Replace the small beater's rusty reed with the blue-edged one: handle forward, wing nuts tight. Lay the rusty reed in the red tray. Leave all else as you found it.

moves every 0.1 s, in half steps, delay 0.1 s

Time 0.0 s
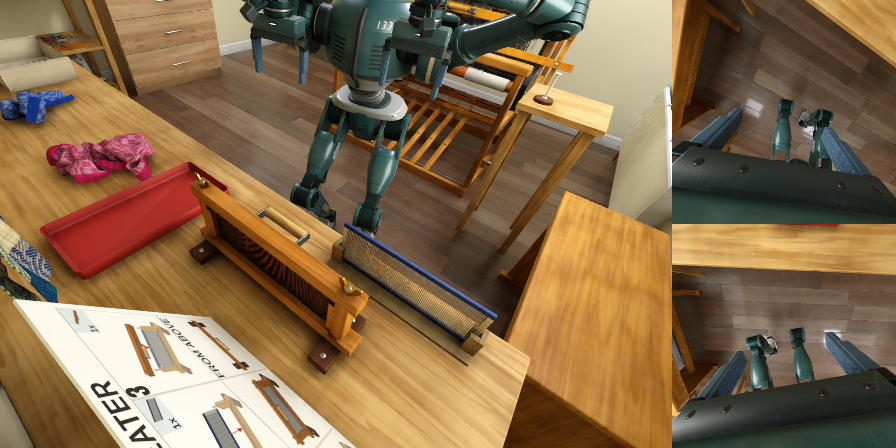C546 R470574446500600500407500538110e417531499 L544567426500600500408500539110e617525438

hold
B501501499
B504504498
B508509496
B513514493
B517518491
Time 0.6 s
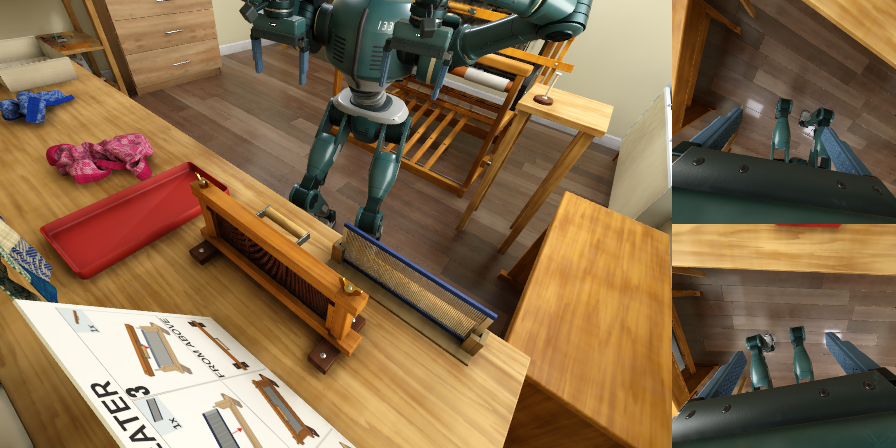C546 R470574445500600500408500538110e418531497 L544567423500600500408500540110e617525435

B521521489
B524524488
B527527486
B530530484
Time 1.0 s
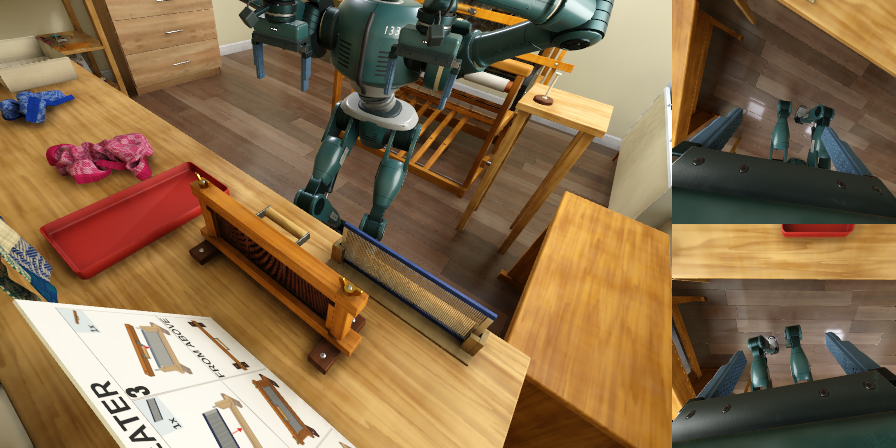C546 R473574435500600500409500541110e422531489 L546567411500600500410500543110e619525421

B532533483
B534535483
B535536482
B536536481
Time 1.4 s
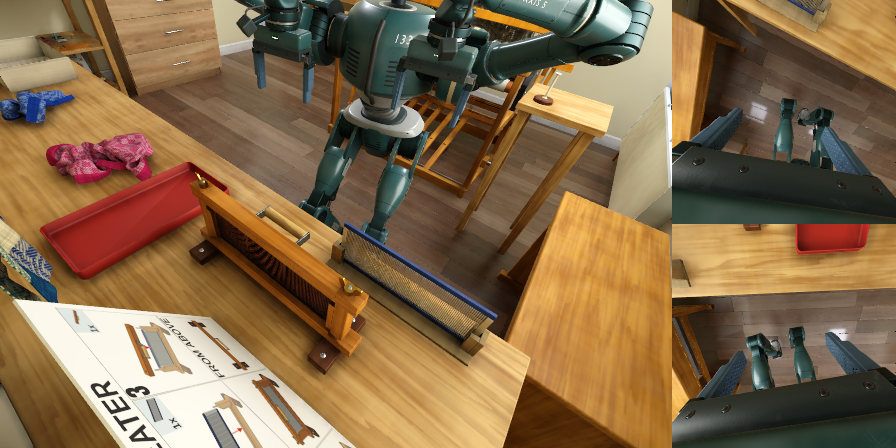C546 R476574420500600500411500546110e428531477 L548567392500600500412500547110e621525398

B536537480
B536537481
B536536482
B535535482
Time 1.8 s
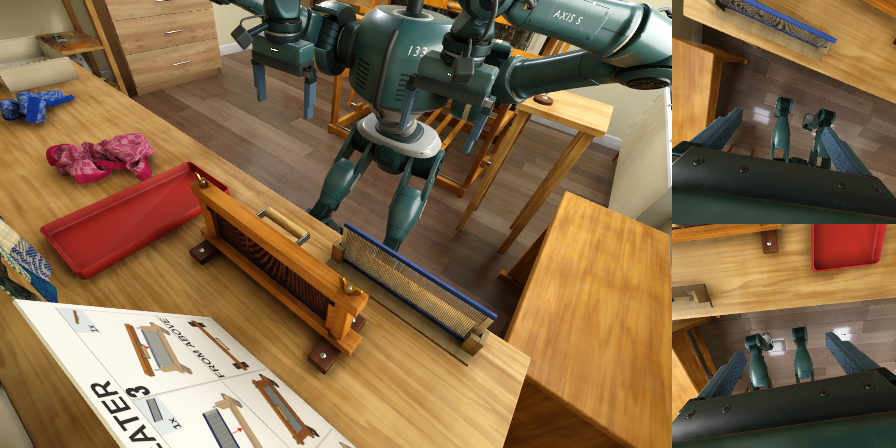C546 R478574402500600500414500551110e433531462 L548567371500600500415500552110e622525373

B533533483
B530531484
B528528485
B525525487
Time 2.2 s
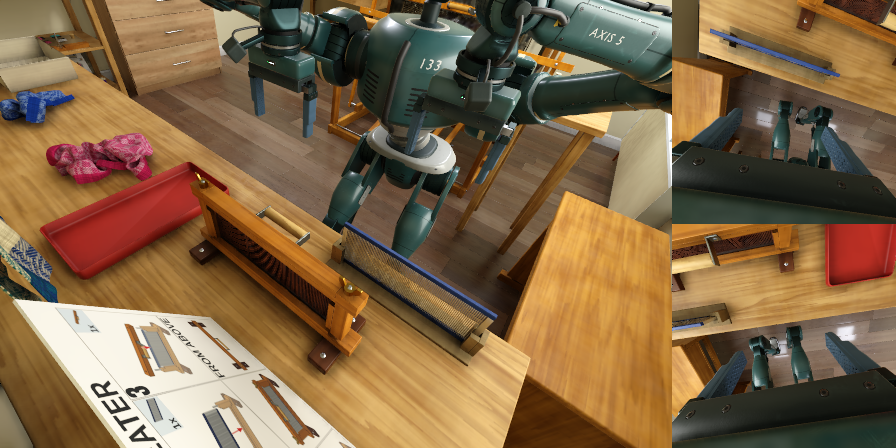C546 R479574386500600500417500555110e438531448 L548568351500600501418500557110e622525349

B522522489
B518519490
B514515492
B510510495
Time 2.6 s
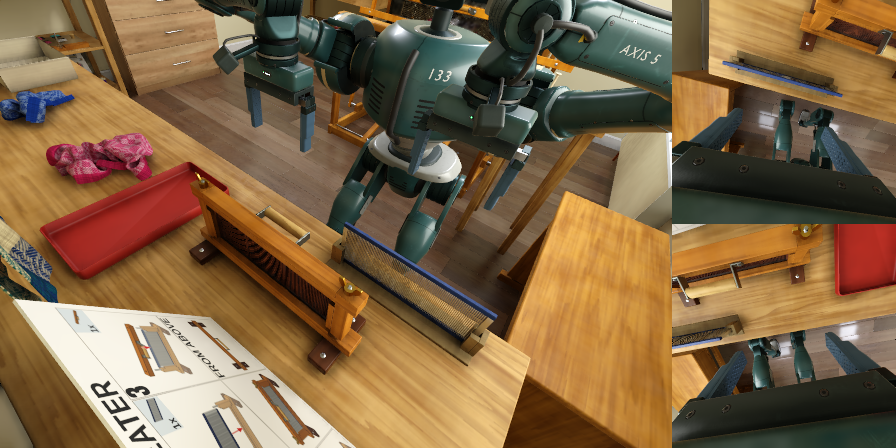C546 R479574375500600500419500558110e440531439 L547568337500600501420500560110e620525333

B506506497
hold
hold
hold
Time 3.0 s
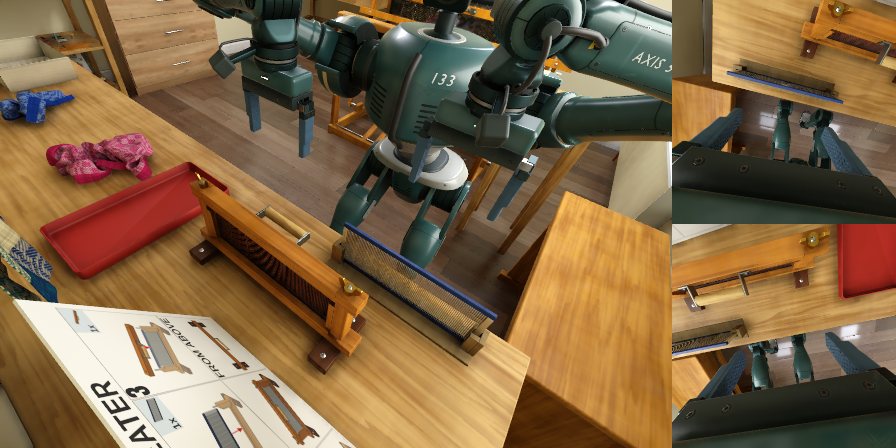C546 R479574372500600500420500559110e441531436 L546568333500600501420500560110e620525328

hold
hold
R486500495500500500460 L485504490500500500460
R471502489500500500460 L467508477500500500460
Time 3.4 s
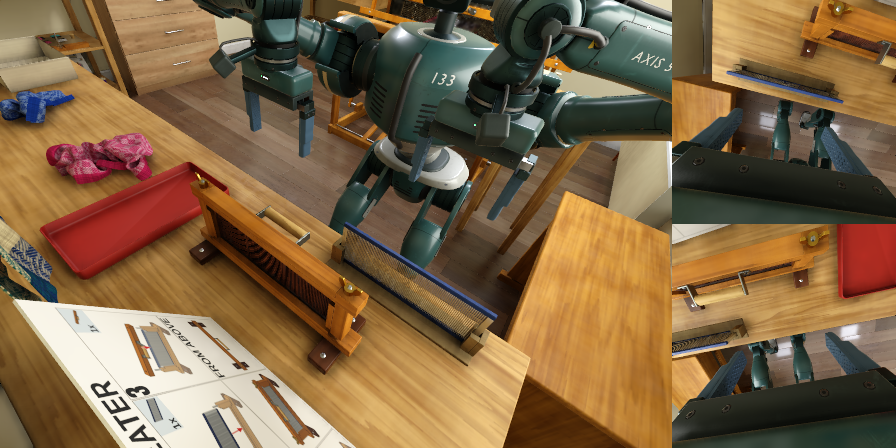C546 R479574372500600500419500559110e441531436 L546568334500600500420500560110e620525328

R452504481500502500460 L447512461500500500460
R437504475500502500460 L432516447500502500460
R423504471500502500460 L419520441500502500460e424498491
R414504469500502500500 L414520438
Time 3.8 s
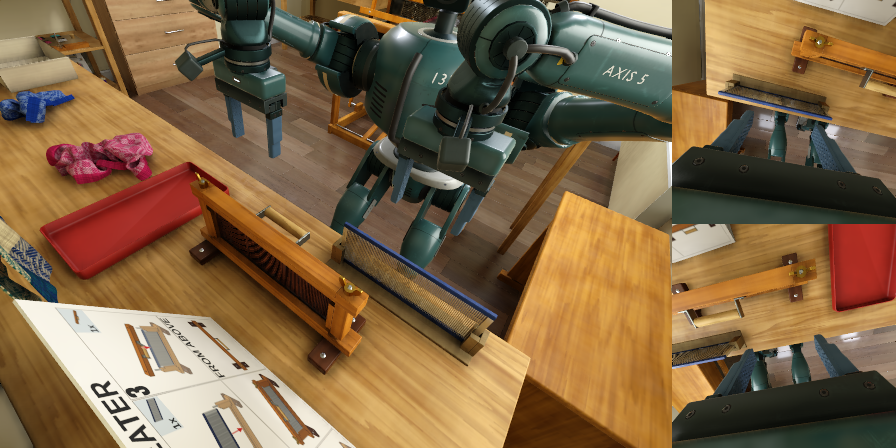C546 R467574367500600500420500560077e440533436 L533571324501600501421500561077e610525325

R420504471 L418518440
R432504475500502500500 L427518444
R452502481 L444514458498502503500
R469502488 L463508472
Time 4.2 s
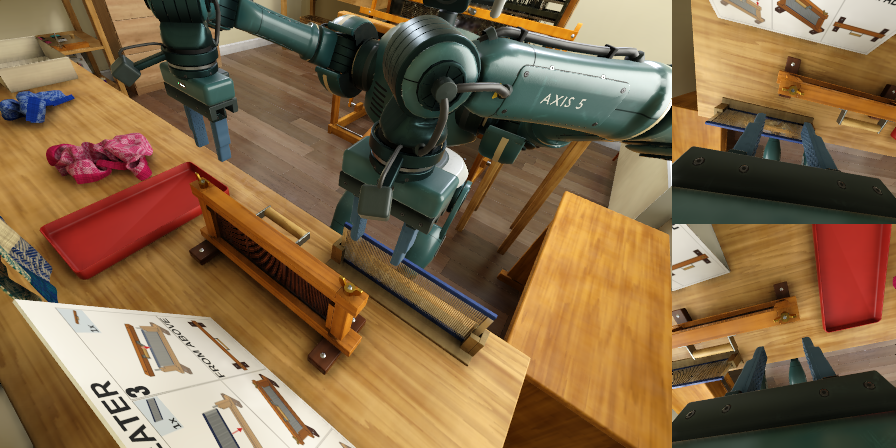C546 R451575361501600500421501561050e439536434 L517575311501600501421500561050e592527324

R485500494 L482502487
hold
hold
hold
